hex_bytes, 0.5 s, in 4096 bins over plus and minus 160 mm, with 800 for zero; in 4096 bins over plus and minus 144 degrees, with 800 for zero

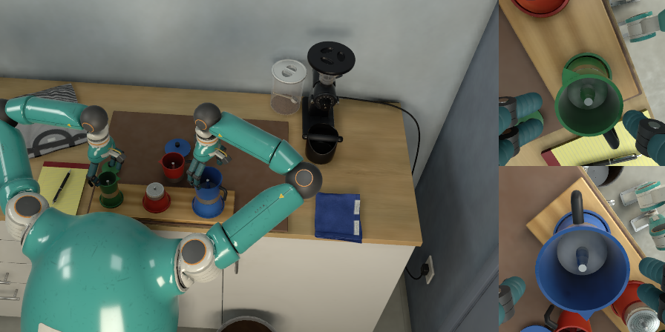R -60 1365 1068, -1 100 0, -62 0 -79, 90, tips 0 -54 145, 12 53 147, -12 53 147. L -360 1408 1089, 0 100 1, -52 0 -85, 63, tips 0 41 145, 12 -39 146, -12 -39 146. Base. Camera 1551, 3 78 63, 100 -4 0

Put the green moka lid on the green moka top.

8068027638067FE5ED48C8008008008008008008008008005024AD9E87F98027F37EB8007FA80D800800800800800800800800800
